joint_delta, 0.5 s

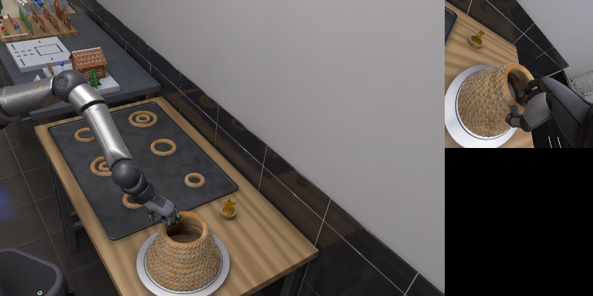R joints 145 55 -95 77 -92 39 108, 56 -734 154, 0 0 -100, 21 -98 0, 11, tips 14 23 90, 15 57 92, 6 37 58, -8 35 51. Torso joints 774. Base. Camera -652 -1095 1022, 77 23 -60, 35 -93 9

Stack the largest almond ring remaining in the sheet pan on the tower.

R501473494521491505508503t500497500i500501500m499500504r500499505 B500500500
